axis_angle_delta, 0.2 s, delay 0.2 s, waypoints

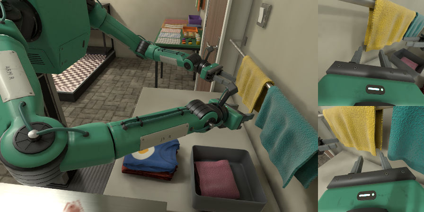R 791 -186 214, 76 59 -27, 62 -79 0, 50. L 797 49 214, 78 -61 -14, -61 -79 0, 50. Base. Camera 561 -734 571, -8 83 -55, 99 11 3

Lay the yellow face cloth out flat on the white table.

right position: 0.1 0.2 0.0
left position: 0.1 -0.1 -0.1
base: 0.0 0.0 0.0
